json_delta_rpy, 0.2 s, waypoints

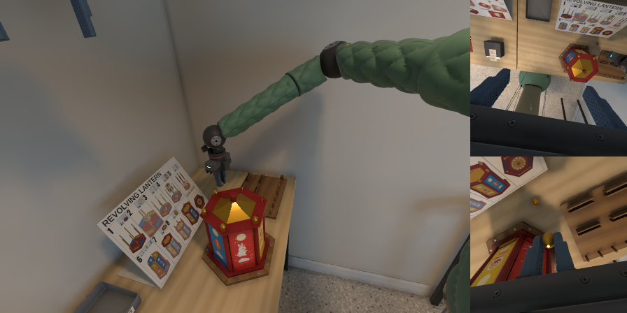R 739 -474 189, 1 0 -100, -19 -98 0, 17. L 737 -65 746, 0 0 -100, 0 -100 0, 110. Base. Camera 350 162 710, 39 -79 -48, -92 -39 -9

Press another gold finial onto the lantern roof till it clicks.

{"right": {"position": {"x": -43.8, "y": 19.0, "z": 36.4}, "rotation": {"roll": 0.1, "pitch": 0.4, "yaw": 0.0}, "grip": 0.00}, "left": {"position": {"x": 0.0, "y": 0.0, "z": 0.2}, "rotation": {"roll": 0.1, "pitch": 0.0, "yaw": 0.0}}}
